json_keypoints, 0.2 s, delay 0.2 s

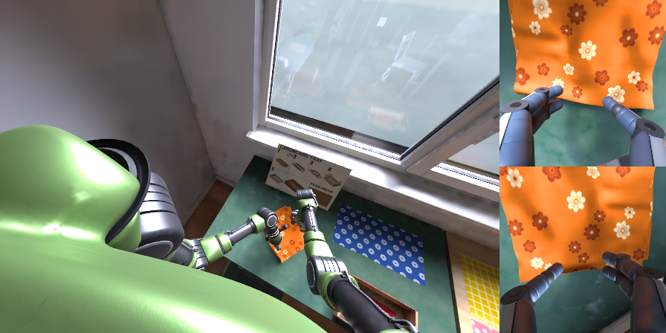R 455 -91 47, -4 9 -100, 59 81 5, 57, tips 0 -38 146, 12 37 147, -12 36 147. L 316 9 48, 10 -1 -100, -58 -81 -5, 58, tips 0 38 146, 12 -37 147, -12 -36 146. Base. Camera 97 32 1010, 50 25 -83, 45 -89 0
{"right": {"points": [460.5, -102.1, 166.9, 432.6, -122.8, 45.7, 477.9, -60.1, 49.3], "thumb": [0.0, -38.0, 145.6], "index": [11.5, 36.6, 147.0], "middle": [-11.5, 36.5, 146.8]}, "left": {"points": [303.8, 10.5, 167.1, 293.1, -22.6, 45.9, 338.3, 40.4, 49.6], "thumb": [0.0, 38.1, 145.8], "index": [11.5, -36.8, 146.7], "middle": [-11.5, -36.5, 146.3]}, "base": [0.0, 0.0, 0.000]}

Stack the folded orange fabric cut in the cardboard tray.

{"right": {"points": [461.5, -102.8, 166.0, 433.4, -123.7, 44.8, 479.1, -60.6, 48.4], "thumb": [0.0, -38.3, 145.7], "index": [11.5, 36.9, 147.0], "middle": [-11.5, 36.8, 146.8]}, "left": {"points": [304.5, 10.0, 166.3, 293.6, -23.3, 45.1, 339.2, 40.1, 48.8], "thumb": [0.0, 38.4, 145.8], "index": [11.5, -37.2, 146.8], "middle": [-11.5, -36.9, 146.4]}, "base": [0.0, 0.1, 0.000]}
